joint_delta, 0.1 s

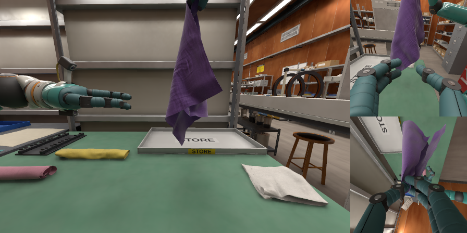R joints 101 54 -41 94 100 -89 -106, 484 -47 411, 32 51 -80, -95 18 -26, 0, tips 0 -5 146, 12 1 147, -12 3 148. L joints 46 56 -29 89 -36 63 -165, 482 121 209, 0 -99 -10, -100 -1 2, 27, tips 0 22 146, 12 -21 146, -12 -21 147. Torso joints 483. Base. Head 0 12. Camera 202 0 233, 98 0 -20, 0 -100 0

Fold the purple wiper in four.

Rt500511495i500492496m500489495 L483473517490490508487501t500500500i500499500m500500500 B500500500
